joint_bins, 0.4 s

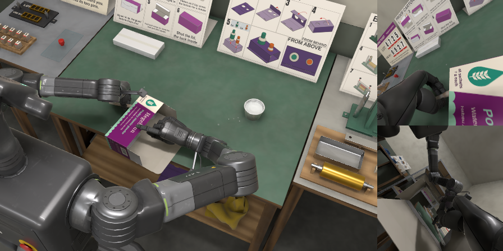R joints 74 37 -122 72 30 64 19, 447 -64 850, 19 82 -54, -25 57 78, 0, tips 32 78 95, 29 110 121, 5 40 64, -10 38 59, -22 37 54. L joints 63 24 -81 93 27 -88 91, 524 93 829, 0 0 -100, -93 -37 0, 9, tips 14 -35 124, 24 -58 125, 6 -59 125, -10 -42 56, -22 -42 51. Torso joints 310. Base. Camera -232 -493 1976, 54 24 -81, 42 -91 1

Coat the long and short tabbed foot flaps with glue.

128 128 128 128 128 128 128 0 128 128 128 128 128 128 128 128 128 128 128 128 128 128 128 128 129 128 129 128 128 128 0 128 128 128 128 128 128 128 128 128 128 128 128 128 128 128 128 128 128 128
